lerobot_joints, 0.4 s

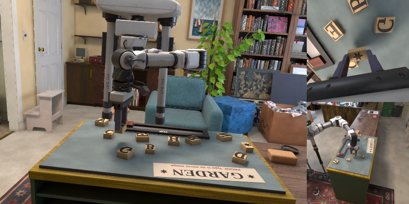R joints -60 94 89 111 86 89 47, 704 35 838, 0 0 -100, 99 -15 0, 45. Torso joints 558. Base. Camera 1524 185 1137, -97 -5 -25, -7 99 8
{"j1.pos": -60.0, "j2.pos": 93.9, "j3.pos": 89.2, "j4.pos": 111.1, "j5.pos": 86.1, "j6.pos": 89.2, "j7.pos": 47.5, "grip.pos": 41, "t1.pos": 557.6, "forward.pos": 0.0, "left.pos": 0.0, "turn_left.pos": 0.0}

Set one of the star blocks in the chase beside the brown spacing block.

{"j1.pos": -71.7, "j2.pos": 94.5, "j3.pos": 88.4, "j4.pos": 126.4, "j5.pos": 85.5, "j6.pos": 88.7, "j7.pos": 39.2, "grip.pos": 37, "t1.pos": 557.6, "forward.pos": -0.1, "left.pos": 0.2, "turn_left.pos": 0.0}
